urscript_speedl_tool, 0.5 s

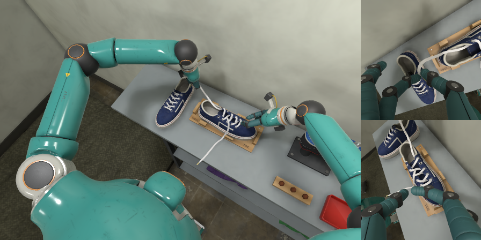R 185 754 343, -49 81 32, 81 29 51, 30, tips 0 -32 145, 12 -8 133, -12 37 146. L -24 718 509, 5 97 24, 43 20 -88, 30, tips 0 8 145, 12 -72 146, -12 -7 146. Base. Camera 1693, -9 90 42, 99 10 0

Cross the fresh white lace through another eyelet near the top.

speedl(in_tool([0.000, 0.000, 0.000, 0.00, 0.00, 0.00]), a=5) # right
rq_move(196) # right
set_thumb([0.000, 0.000, 0.000]) # right
set_index([0.000, 0.000, 0.000]) # right
set_middle([0.000, 0.000, 0.000]) # right
speedl(in_tool([0.073, 0.014, 0.123, 0.04, 0.31, -0.54]), a=5) # left
rq_move(195) # left
set_thumb([0.000, 0.000, 0.000]) # left
set_index([0.000, 0.000, 0.000]) # left
set_middle([0.000, 0.000, 0.000]) # left
set_base([0.000, 0.000, 0.000])
